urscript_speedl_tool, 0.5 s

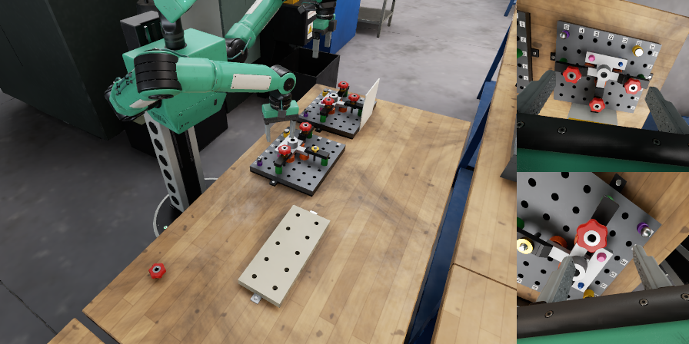R 48 673 913, 0 100 0, -98 0 -18, 71. L 232 538 1306, -1 100 0, 51 1 86, 110. Base. Camera 824, -3 67 74, 100 4 0

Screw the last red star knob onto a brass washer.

speedl(in_tool([0.147, 0.191, 0.001, 0.00, 0.00, -1.04]), a=5) # right
rq_move(91) # right
speedl(in_tool([0.000, 0.000, 0.000, 0.00, 0.00, 0.00]), a=5) # left
rq_move(0) # left
set_base([0.000, 0.000, 0.000])
